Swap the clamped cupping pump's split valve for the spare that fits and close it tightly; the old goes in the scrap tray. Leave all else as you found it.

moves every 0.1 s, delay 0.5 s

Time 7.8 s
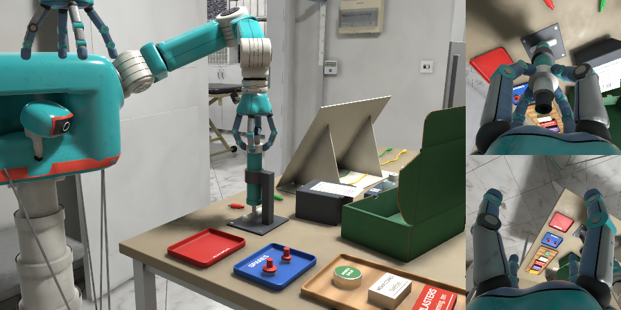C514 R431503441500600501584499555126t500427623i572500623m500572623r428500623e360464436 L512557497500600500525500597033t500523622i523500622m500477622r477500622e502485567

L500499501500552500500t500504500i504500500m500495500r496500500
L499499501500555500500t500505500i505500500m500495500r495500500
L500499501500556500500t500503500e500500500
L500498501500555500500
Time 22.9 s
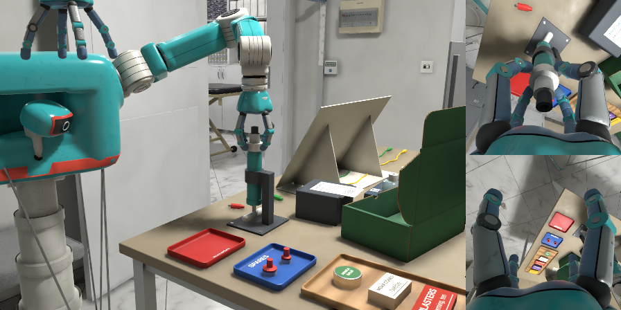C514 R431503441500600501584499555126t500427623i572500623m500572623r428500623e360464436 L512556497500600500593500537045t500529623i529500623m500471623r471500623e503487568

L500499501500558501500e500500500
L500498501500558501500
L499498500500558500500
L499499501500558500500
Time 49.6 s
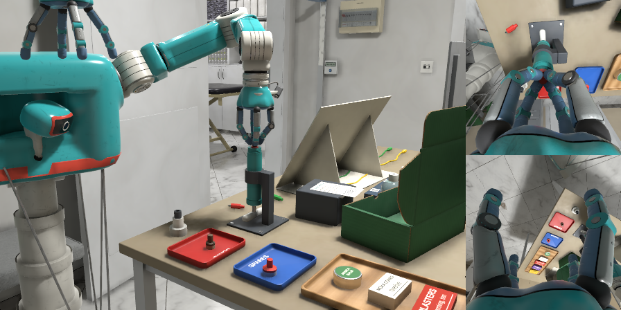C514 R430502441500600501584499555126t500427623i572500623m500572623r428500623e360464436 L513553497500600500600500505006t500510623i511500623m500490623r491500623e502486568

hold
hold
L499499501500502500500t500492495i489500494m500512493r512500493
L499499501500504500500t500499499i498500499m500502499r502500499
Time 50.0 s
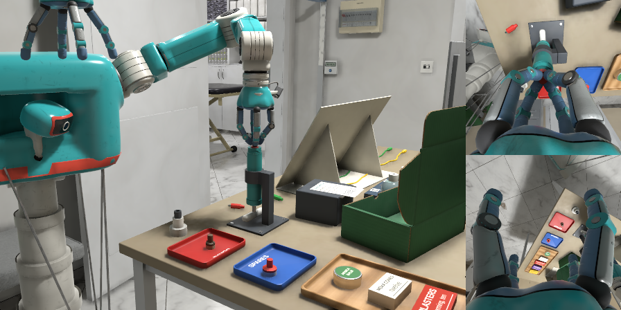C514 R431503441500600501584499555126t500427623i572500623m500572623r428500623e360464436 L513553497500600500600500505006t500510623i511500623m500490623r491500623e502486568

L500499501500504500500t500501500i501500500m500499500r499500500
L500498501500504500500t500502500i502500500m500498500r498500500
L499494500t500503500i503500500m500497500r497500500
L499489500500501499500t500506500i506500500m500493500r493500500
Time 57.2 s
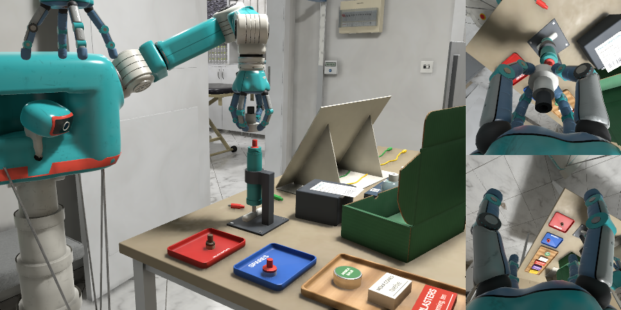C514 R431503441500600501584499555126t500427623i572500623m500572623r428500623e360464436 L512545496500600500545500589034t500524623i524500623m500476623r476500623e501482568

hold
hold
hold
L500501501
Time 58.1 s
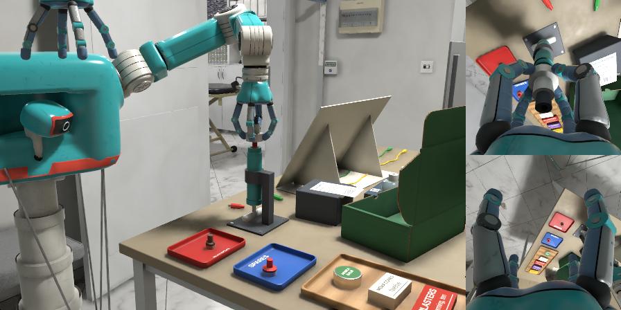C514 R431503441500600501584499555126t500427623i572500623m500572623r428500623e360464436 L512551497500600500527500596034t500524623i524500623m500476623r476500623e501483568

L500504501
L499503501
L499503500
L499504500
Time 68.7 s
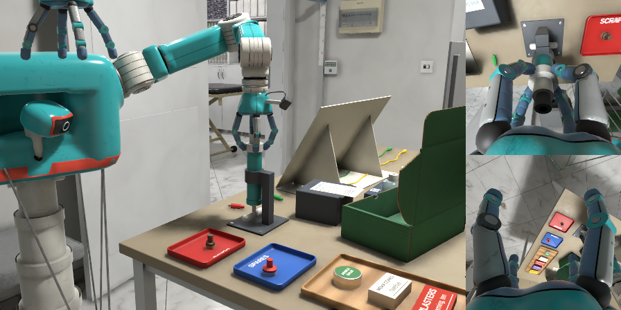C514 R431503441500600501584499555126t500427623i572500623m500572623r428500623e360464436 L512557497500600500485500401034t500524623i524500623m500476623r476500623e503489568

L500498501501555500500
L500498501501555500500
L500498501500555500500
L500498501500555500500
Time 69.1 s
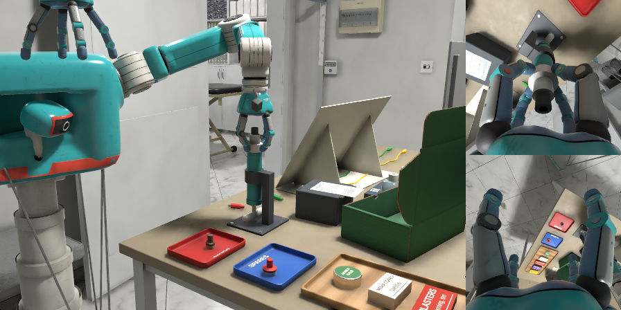C514 R431503441500600501584499555126t500427623i572500623m500572623r428500623e360464436 L512557497500600499411500454034t500524623i524500623m500476623r476500623e504490569

L500498501500555500500e500500498
L500498500500555500500
L500498500500549500500
L500498501500541500500
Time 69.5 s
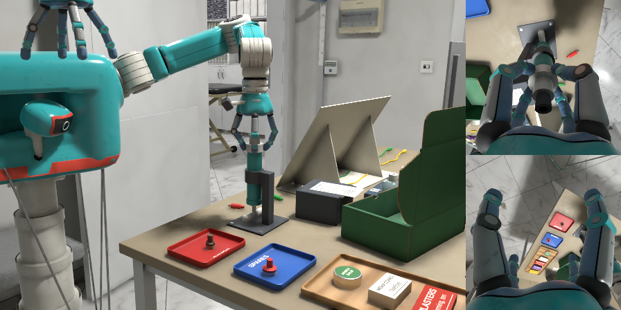C514 R431503441500600501584499555126t500427623i572500623m500572623r428500623e360464436 L512557497500600500406500535034t500524623i524500623m500476623r476500623e504490569

L500498501500524500500
hold
hold
hold
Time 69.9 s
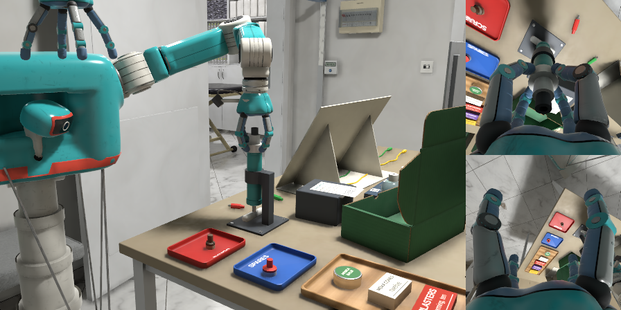C514 R431503441500600501584499555126t500427623i572500623m500572623r428500623e360464436 L512557497500600500457500590034t500524623i524500623m500476623r476500623e504491569

L500498501500498500500t500494498i491500497m500509497r508500497
L500498501500493500500t500499500i499500500m500501500r501500500
L500498501500479500500t500502500i501500500m500499500r499500500
L500498500500465500500t500503500i502500500m500497500r497500500e499496498
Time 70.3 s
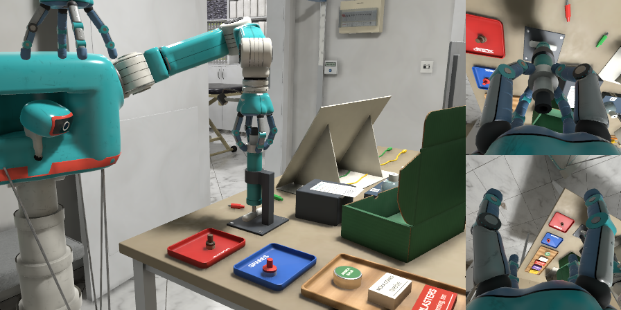C514 R431503441500600501584499555126t500427623i572500623m500572623r428500623e360464436 L512557497500600500470500595034t500524623i524500623m500476623r476500623e504491569

L499498500500454500500t500504500i503500500m500497500r496500500
L499498500500448499500t500505500i505500500m500495500r494500500
L499499501500445500500
L499499501500444500500r497500500
L500499501500444500500e499497499
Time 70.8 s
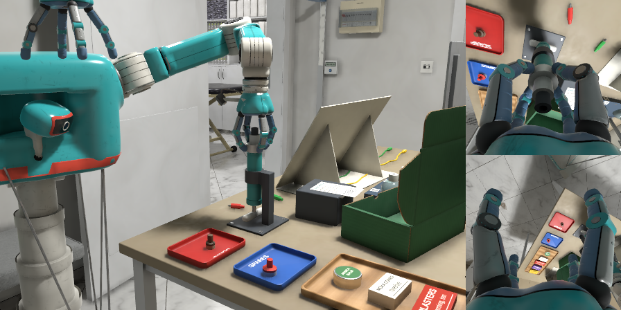C514 R431503441500600501584499555126t500427623i572500623m500572623r428500623e360464436 L513557497499600500443500582039t500526624i527500623m500474624r475500623e504491569

L500499501500444500500
L499498500500444499500
L499498501500445499500
L499499501500445500500e499497499
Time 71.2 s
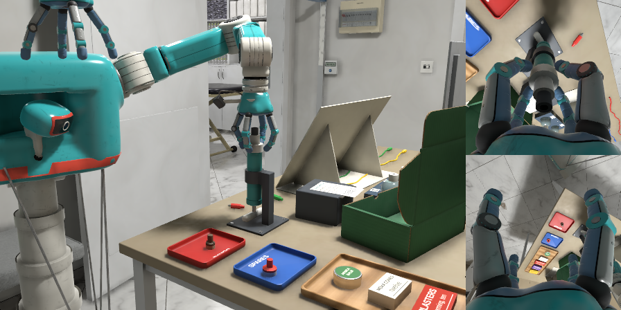C514 R431503441500600501584499555126t500427623i572500623m500572623r428500623e360464436 L512557497500600500401500515048t500531624i531500624m500470624r469500623e504491569

L500499501499444500500
L500498500499444499500
L499498501500445500500
L499499501500445500500e499496498
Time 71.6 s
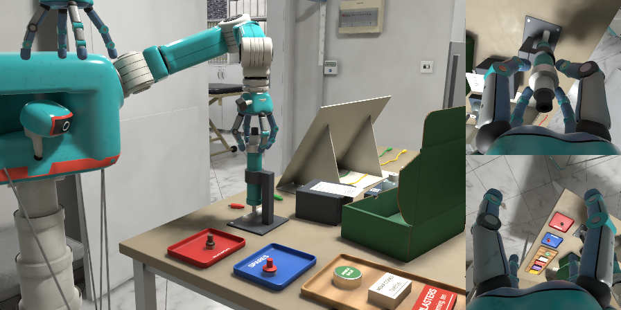C514 R431503441500600501584499555126t500427623i572500623m500572623r428500623e360464436 L512556497500600500423500436049t500531624i532500624m500469624r469500623e504490568

L499499501500445500500
L499498500500445500500
L500498501500444500500
L500498500500444499500e499497498
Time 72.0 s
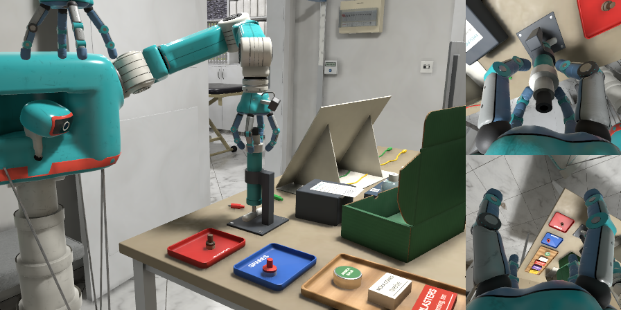C514 R431503441500600501584499555126t500427623i572500623m500572623r428500623e360464436 L512556497500600500498500400049t500531624i532500624m500469624r469500623e503489568

L499499500500445499500
L499499500500445500500
L500499501500444500500e499496499
L500498501500444500500
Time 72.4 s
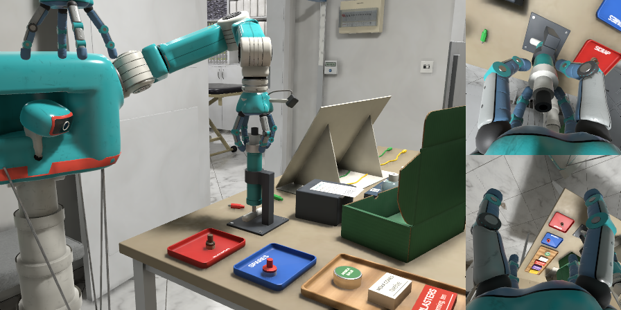C514 R431503441500600501584499555126t500427623i572500623m500572623r428500623e360464436 L512556497500600500565500424049t500531624i532500624m500469624r469500623e503488568

L499498501500445500500
L499499501500445500500
L500499501500445500500e498496499
L500498500500451499500
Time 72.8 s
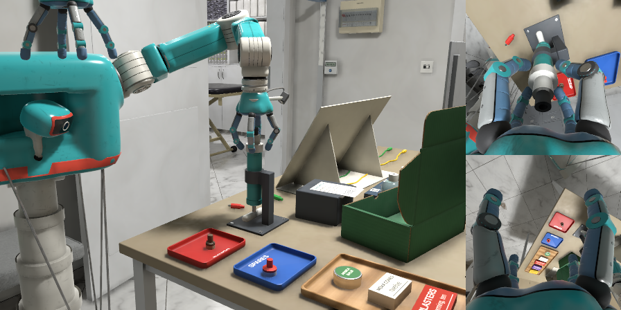C514 R431503441500600501584499555126t500427623i572500623m500572623r428500623e360464436 L512557497500600500600500499049t500531624i532500624m500469624r469500623e503487567

L499498500500459499500
L499499501500476500500
hold
L500498501500499500500
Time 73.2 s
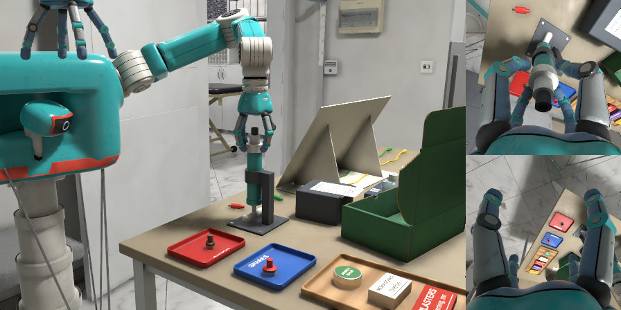C514 R431503441500600501584500555126t500427623i572500623m500572623r428500623e360464436 L513556497500600500559500581049t500531624i532500624m500469624r469500623e502486567

hold
Lt500495500i495500500m500505500r505500500
L499499500500502500500t500494500i494500500m500506500
L499499500500504500500t500494500i494500500m500506500r505500500
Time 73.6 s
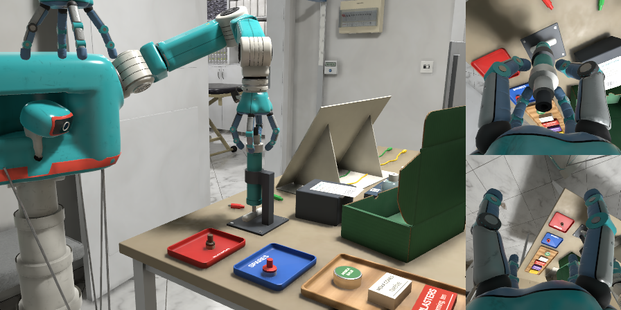C514 R431503441500600501584499555126t500427623i572500623m500572623r428500623e360464436 L512556497500600500524500597049t500531624i532500624m500469624r469500623e502485567

L499499500500506500500t500494500i494500500m500506500r505500500
L500499501500510500500t500499500i494500500m500506500r505500500
L500499501500522500500t500497499i497500499m500503499r502500499
L500499501500535500500t500493497i491500496m500510496r508500497
L500499501500546500500t500488495i485500493m500516493r514500494e500500501
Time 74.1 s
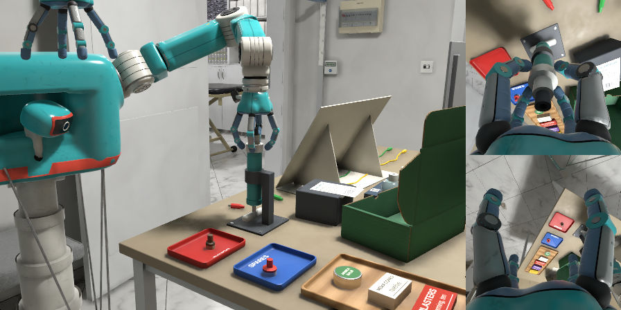C514 R431503441500600501584499555126t500427623i572500623m500572623r428500623e360464436 L512556497500600501527499596039t500526624i527500624m500474624r473500623e502485567

L500499501500552500500t500486494i482500492m500519491r517500493
L500498500500555500500
L500498501500555500500
L500498501500555500500
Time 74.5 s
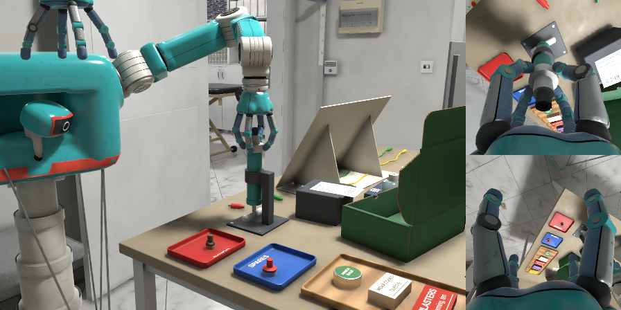C514 R430503441500600501584499555126t500427623i572500623m500572623r428500623e360464436 L512556497500600501550499587038t500526624i526500624m500475624r474500624e502486567

L500498501500555500500m500518492e500500500
L500498501500555500500
L500498501500555500500
L500498501500555500500
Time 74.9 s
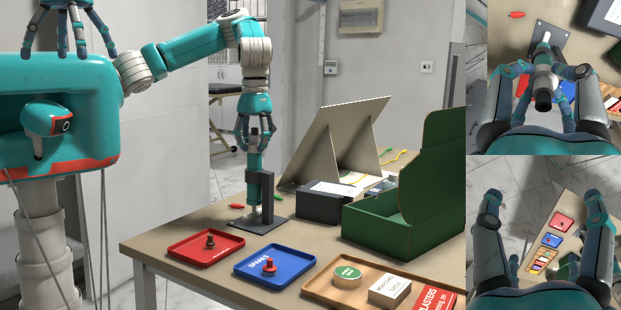C514 R431503441500600501584499555126t500427623i572500623m500572623r428500623e360464436 L512556497500600500597500526035t500524623i525500623m500476623r476500623e503487568

L500498501500555500500
L500498501500555500500e500500500
L500498501500555500500
L500498501500555500500
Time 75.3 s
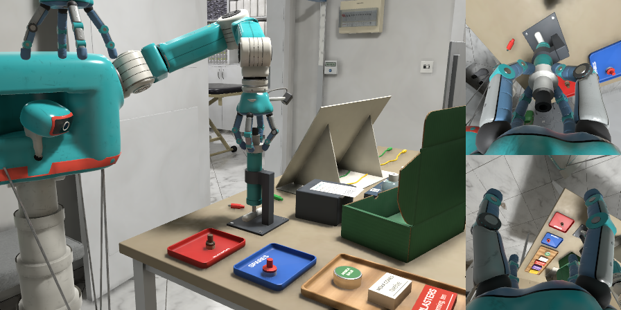C514 R431503441500600501584499555126t500427623i572500623m500572623r428500623e360464436 L512557497500600500578500437035t500524623i524500623m500476623r475500623e503488568

L500498501500555500500
L500498501500556500500
L500498501501556500500e500499499
L500498501501555500500
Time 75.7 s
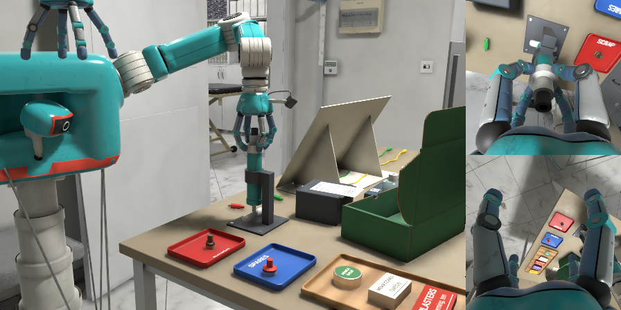C514 R431503441500600501584499555126t500427623i572500623m500572623r428500623e360464436 L512557497500600500516500401035t500524623i524500623m500476623r475500623e503488568

L500498501500555500500
L500498501500555500500
L500498501500555500500
L500498501500555500500e500500498
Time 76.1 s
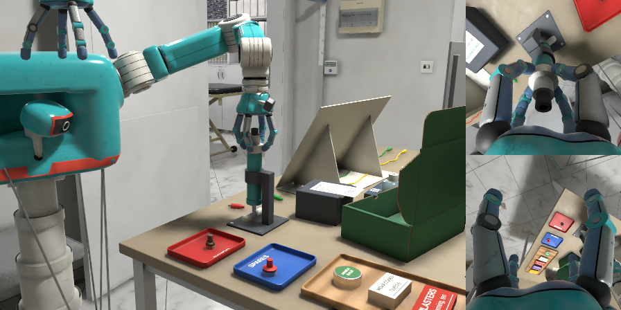C514 R431503441500600501584499555126t500427623i572500623m500572623r428500623e360464436 L512557497500600500429500429035t500524623i524500623m500476623r475500623e504489568

L500498501500555500500
L500498501500555500500
L500498501500554500500
L500498501500549500500
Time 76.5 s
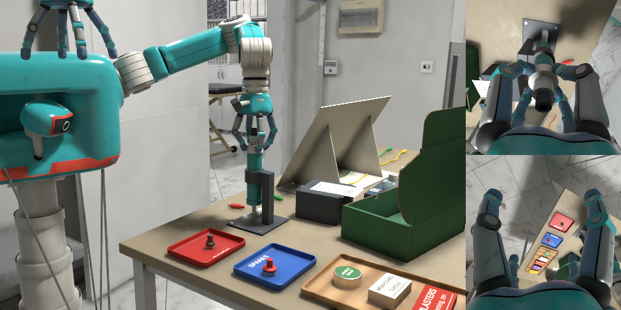C514 R431503441500600501584499555126t500427623i572500623m500572623r428500623e360464436 L512557497500600500400500505035t500524623i524500623m500476623r476500623e504491569

L500498501500541500500e499497499
L500498501500524500500
hold
L500498501500501500500
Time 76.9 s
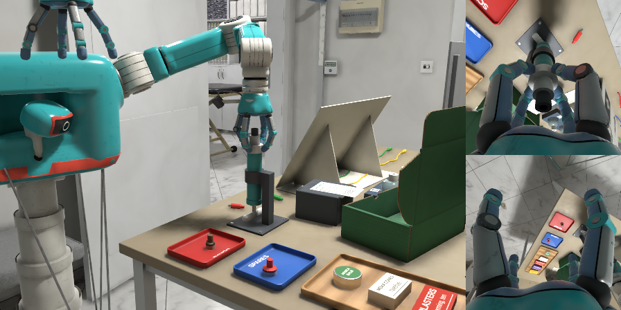C514 R431503441500600501584499555126t500427623i572500623m500572623r428500623e360464436 L512557497500600500436500577035t500524623i524500623m500476623r476500623e504491569

hold
Lt500491496i487500495m500514494r512500495
L500497501500498500500t500497499i495500499m500505499r504500499
L500497501500493500500t500501500i501500500m500499500r499500500
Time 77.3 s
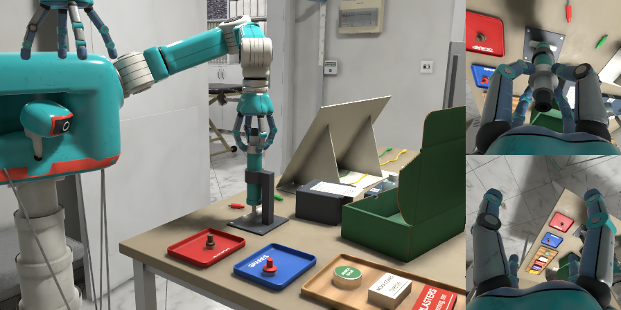C514 R431503441500600501584499555126t500427623i572500623m500572623r428500623e360464436 L512557497500600500470500596035t500524623i524500623m500476623r476500623e504491569

L500498501500480499500t500502500i502500500m500498500r498500500
L500498501500465499500t500503500i503500500m500497500r497500500
L499498500500454500500t500504500i503500500m500496500r495500500
L499499500500449500500t500504500i504500500m500495500
L499499500500446500500
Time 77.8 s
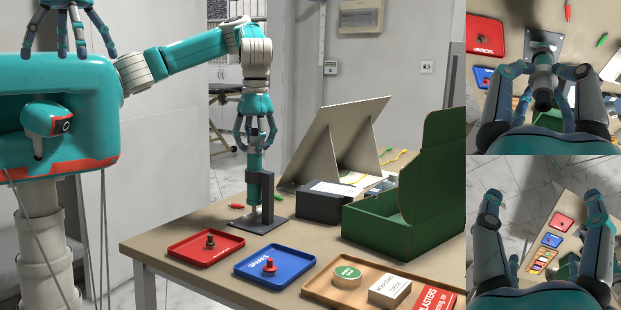C514 R431503441500600501584499555126t500427623i572500623m500572623r428500623e360464436 L512557497499600500467500594037t500525623i526500624m500475624r475500623e504491569

L499499501500445500500r498500500e499497500
L499499501500446500500t500501500
L499499500499445499500
L500499500499445499500
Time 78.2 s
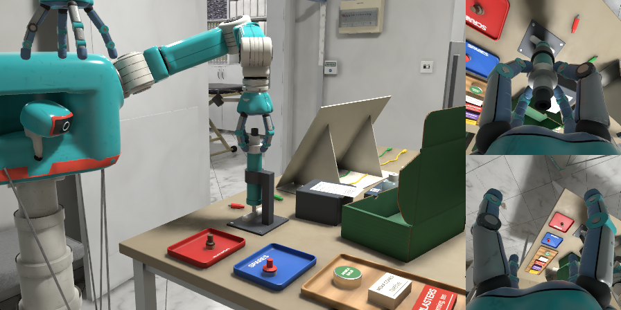C514 R431503441500600501584499555126t500427623i572500623m500572623r428500623e360464436 L512556497500600500423500563044t500529623i529500624m500471624r472500623e504491568

L500499501500445500500e499497499
L499499501500445500500
L499498500500446500500
L500499501500446500500
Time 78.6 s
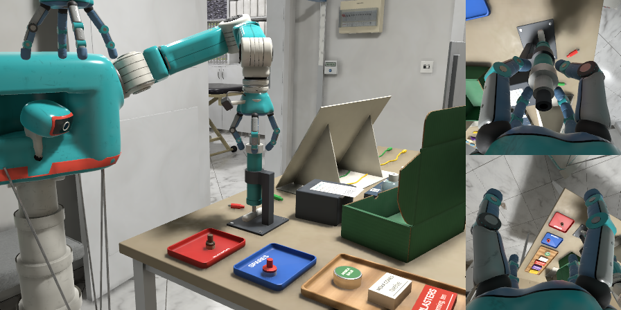C514 R431503441500600501584499555126t500427623i572500623m500572623r428500623e360464436 L512557497500600500403500476049t500531623i531500624m500469624r469500623e504490568

L500499501500446500500e499496499
L499499500500451499500
L499498500500460499500
L499499501500476500500
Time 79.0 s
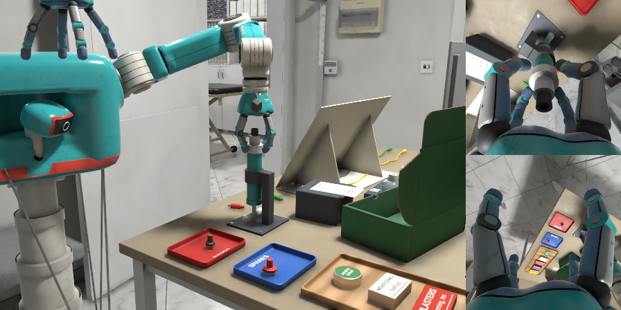C514 R430503441500600501584499555126t500427623i572500623m500572623r428500623e360464436 L512557496500600500453500412049t500531623i531500624m500468624r469500623e503489568

hold
hold
hold
L500498500500502500500t500494500i494500500m500506500r505500500
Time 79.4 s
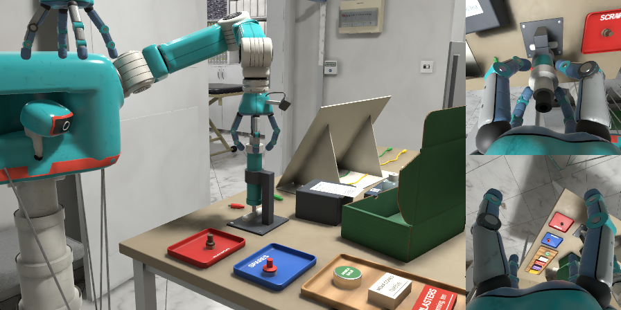C514 R430503441500600501584499555126t500427623i572500623m500572623r428500623e360464436 L512557496500600500523500403049t500531623i531500624m500468624r469500623e503488568

L500499500500504500500
L499499501500505500500t500494500i494500500m500506500r505500500
L499498501500508500500t500494500i493500499m500507499r505500500
L500498501500520500500t500497500i498500499m500501499r505500500
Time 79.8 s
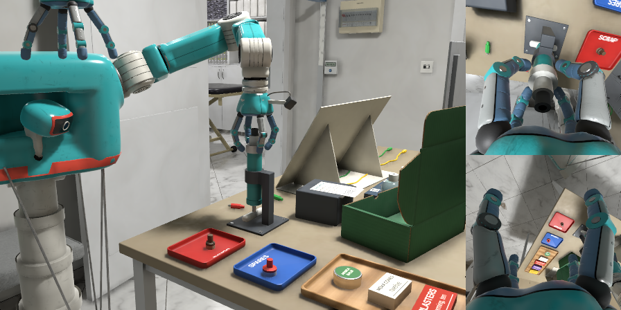C514 R431503441500600501584499555126t500427623i572500623m500572623r428500623e360464436 L512557497500600500530500405049t500531623i531500624m500468624r469500623e503488568

L500499500500534500500t500498499i497500499m500504499r502500499
L499499501500543500500t500485493i478500490m500523490r521500491
L500499501500548500500t500475486i465500479m500537478r534500479e499499501
L500498501500550501500t500474485i464500477m500537476r535500477
